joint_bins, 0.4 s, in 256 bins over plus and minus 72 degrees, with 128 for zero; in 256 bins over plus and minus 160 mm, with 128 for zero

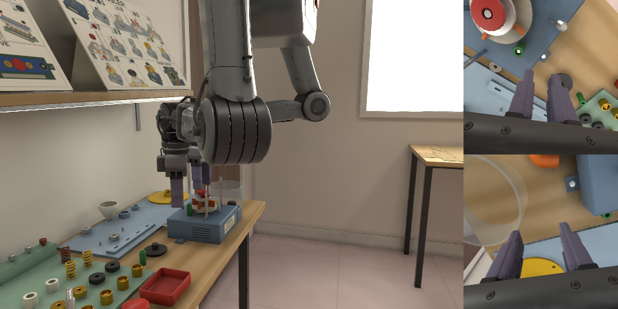R joints -23 15 -29 118 21 -91 17, 250 -152 90, 0 -1 -100, 11 99 -1, 49. L joints -14 22 -51 120 22 -94 58, 217 81 110, 2 1 -100, -44 90 0, 21. Torso joints 580. Base. Camera -174 819 383, 31 -93 -19, -95 -31 -1

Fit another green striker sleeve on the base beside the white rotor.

151 118 112 104 124 128 135 66 103 107 182 124 116 141 70 67 128 128 128 128
